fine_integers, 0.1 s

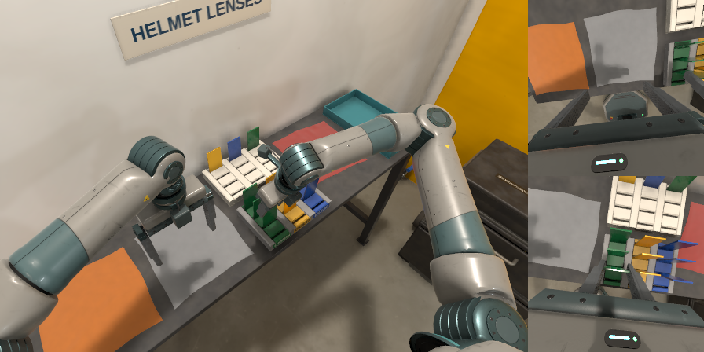R 567 -202 116, 34 0 -94, 0 -100 0, 51. L 577 41 188, 0 0 -100, 0 -100 0, 128. Base. Camera 195 137 829, 50 -42 -76, -64 -77 1
56675,-20215,11615,30913,-28,5421,5052,57740,4135,18794,-31396,6,22,12800,0,0,0

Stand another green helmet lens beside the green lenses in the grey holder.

56730,-20199,11106,30908,-29,5420,4671,57721,4146,18808,-31396,6,16,12800,-6,1,-3
